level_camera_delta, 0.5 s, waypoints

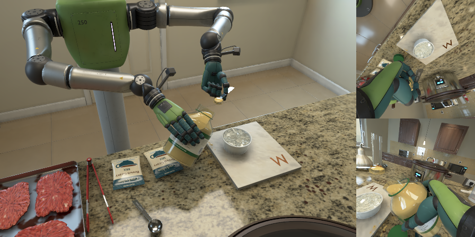R 43 548 647, 57 81 -11, 38 -38 -84, 96, tips 17 -15 122, 19 110 122, 2 103 126, -13 104 122, -28 94 107. L 157 474 745, 22 4 -97, 17 -99 0, 0, tips 18 -39 107, 20 -51 107, 7 -45 62, -10 -43 56, -22 -42 51. Camera 693, 0 61 80, 100 0 0

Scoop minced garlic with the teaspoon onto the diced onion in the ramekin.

R497493472508502476496t498537503i501472507m502474499r501496501l500497501 L544534512500479501500t502492496i502510492m500500500r500500499l500500500
